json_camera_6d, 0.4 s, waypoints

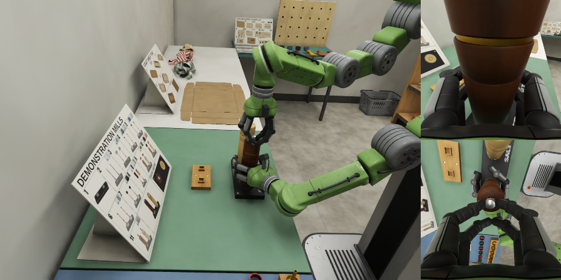R 140 -2 883, -5 85 53, 99 -4 16, 14, tips 18 -15 146, 18 15 146, -18 8 143, -18 -5 143. L 109 73 998, -48 -39 79, 88 -22 43, 24, tips 18 20 147, 18 -20 146, -18 -20 146, -18 20 146. Base. Camera 1480, 5 -85 -52
{"right": {"position": [0.140, -0.002, 0.883], "rotation": [-0.158, -0.526, 0.836, 0.986, -0.043, 0.159], "gripper": 0.014, "thumb": [0.018, -0.015, 0.146], "index": [0.018, 0.015, 0.146], "middle": [-0.018, 0.008, 0.143], "ring": [-0.018, -0.005, 0.143]}, "left": {"position": [0.109, 0.073, 0.998], "rotation": [-0.005, -0.895, -0.446, 0.876, -0.219, 0.430], "gripper": 0.024, "thumb": [0.018, 0.020, 0.147], "index": [0.018, -0.020, 0.146], "middle": [-0.018, -0.020, 0.146], "ring": [-0.018, 0.020, 0.146]}, "base": [0.000, 0.000, 0.000]}

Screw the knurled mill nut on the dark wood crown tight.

{"right": {"position": [0.125, -0.005, 0.887], "rotation": [0.732, -0.327, 0.597, 0.679, 0.410, -0.609], "gripper": 0.000, "thumb": [0.018, -0.006, 0.143], "index": [0.018, 0.001, 0.141], "middle": [-0.018, 0.004, 0.142], "ring": [-0.018, -0.001, 0.141]}, "left": {"position": [0.109, 0.073, 0.998], "rotation": [-0.005, -0.895, -0.445, 0.876, -0.219, 0.430], "gripper": 0.024, "thumb": [0.018, 0.020, 0.146], "index": [0.018, -0.020, 0.146], "middle": [-0.018, -0.020, 0.146], "ring": [-0.018, 0.020, 0.146]}, "base": [0.000, 0.000, 0.000]}
